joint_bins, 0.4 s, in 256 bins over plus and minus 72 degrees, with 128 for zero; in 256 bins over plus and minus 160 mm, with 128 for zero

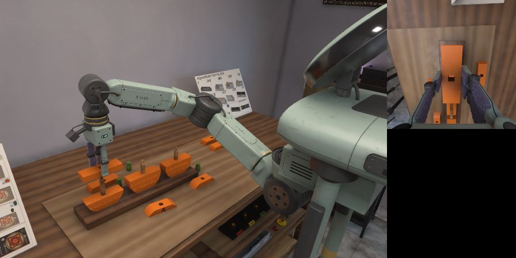R joints 3 113 -80 75 -69 104 -11, 668 344 180, 0 0 -100, 100 -3 0, 37. Torso joints 590. Base. Camera -35 686 654, 63 -66 -41, -71 -71 6

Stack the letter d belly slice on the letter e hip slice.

130 123 125 135 125 122 130 60 128 128 128 128
